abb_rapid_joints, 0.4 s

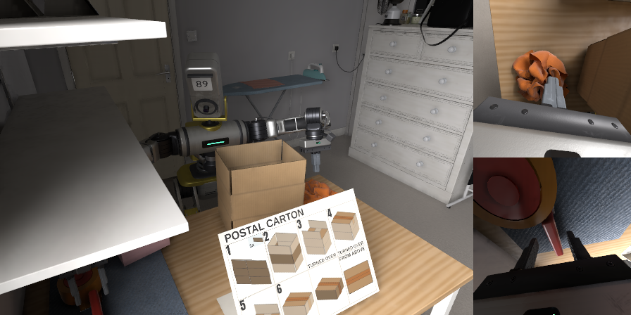R joints 89 53 -78 46 88 -76 164, 606 -489 831, 38 6 -92, -15 99 1, 56. L joints 112 79 -84 121 98 -100 39, 373 330 922, 26 -2 -97, -6 -100 0, 0. Torso joints 231. Base. Camera 1261 -309 1495, -85 30 -44, 34 94 -2
T_ROB_R: MoveAbsJ [89.4,52.7,-77.9,46.2,88.1,-76.3,164.0], vmax, fine, tool0;
T_ROB_R: g_MoveTo 56.0;
T_ROB_L: MoveAbsJ [112.0,79.2,-84.1,121.1,98.4,-99.5,39.2], vmax, fine, tool0;
T_ROB_L: g_MoveTo 0.0;
Set_torso [230.6];
Set_base [0.0,0.0,0.0];

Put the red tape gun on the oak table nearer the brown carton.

T_ROB_R: MoveAbsJ [86.6,48.5,-78.5,39.6,87.2,-76.9,161.5], vmax, fine, tool0;
